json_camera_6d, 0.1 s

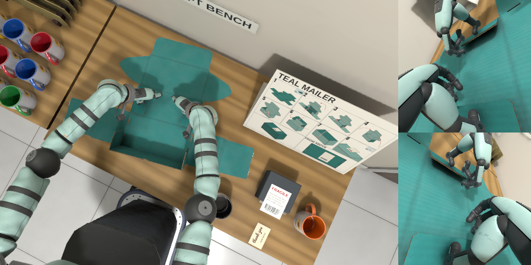R -63 -95 1087, -1 7 100, -67 -74 5, 26, tips 16 13 90, 14 66 91, 5 37 62. L -187 -126 1092, 4 10 99, -95 30 1, 25, tips 16 -13 90, 13 -66 91, 6 -36 62. Base. Camera 1090, -1 -11 -99
{"right": {"position": [-0.063, -0.095, 1.087], "rotation": [-0.745, 0.664, -0.060, -0.667, -0.744, 0.045], "gripper": 0.026, "thumb": [0.016, 0.013, 0.090], "index": [0.014, 0.066, 0.091], "middle": [0.005, 0.037, 0.062]}, "left": {"position": [-0.187, -0.126, 1.092], "rotation": [0.294, 0.950, -0.108, -0.955, 0.297, 0.012], "gripper": 0.025, "thumb": [0.016, -0.013, 0.090], "index": [0.013, -0.066, 0.091], "middle": [0.006, -0.036, 0.062]}, "base": [0.000, 0.000, 0.000]}

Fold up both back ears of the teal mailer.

{"right": {"position": [-0.048, -0.091, 1.070], "rotation": [-0.758, 0.650, -0.061, -0.652, -0.757, 0.037], "gripper": 0.026, "thumb": [0.015, 0.013, 0.090], "index": [0.014, 0.066, 0.091], "middle": [0.006, 0.037, 0.063]}, "left": {"position": [-0.202, -0.131, 1.076], "rotation": [0.316, 0.943, -0.107, -0.947, 0.321, 0.024], "gripper": 0.026, "thumb": [0.015, -0.013, 0.090], "index": [0.013, -0.066, 0.091], "middle": [0.006, -0.036, 0.062]}, "base": [0.000, 0.000, 0.000]}
